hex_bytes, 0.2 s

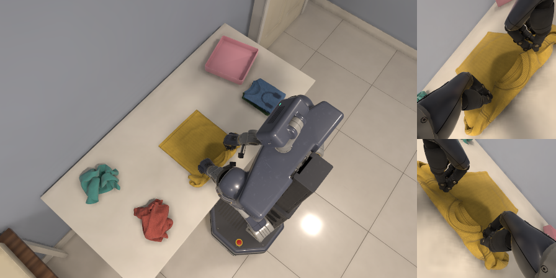R 156 1704 708, 3 100 -1, -92 3 39, 0, tips 15 40 125, 21 50 126, 6 49 126, -12 47 122, -28 49 109. L 40 1704 579, 1 100 -3, 51 -3 -86, 0, tips 14 -47 124, 21 -52 126, 5 -47 126, -12 -47 122, -28 -49 109. Base. Camera 1747, 2 91 41, 100 -2 0

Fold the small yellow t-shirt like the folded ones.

80E7DB7B47BC7FA801FEC80080080080080080080080080080080080080080080080582C7B48487FF7FFFED7DA8F98838187768447F87A182A8007E68008067E6800800800800
